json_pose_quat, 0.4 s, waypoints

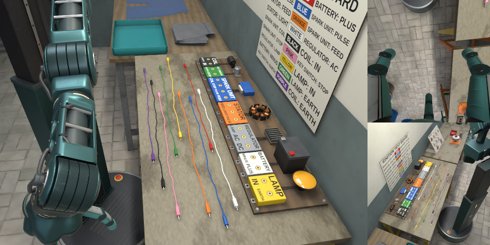R 399 -447 206, 0 0 -100, 100 0 0, 148, tips 0 -84 153, 73 42 153, -73 42 153. Base. Camera 707 -595 755, -33 69 -65, 89 45 3
{"arm": {"position": [0.399, -0.447, 0.206], "rotation": [0.000, 0.707, 0.707, 0.002], "gripper": 0.148, "thumb": [0.000, -0.084, 0.153], "index": [0.073, 0.042, 0.153], "middle": [-0.073, 0.042, 0.153]}, "base": [0.000, 0.000, 0.000]}

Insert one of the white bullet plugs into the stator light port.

{"arm": {"position": [0.403, -0.445, 0.206], "rotation": [0.000, 0.707, 0.707, 0.000]}, "base": [0.000, 0.000, 0.197]}
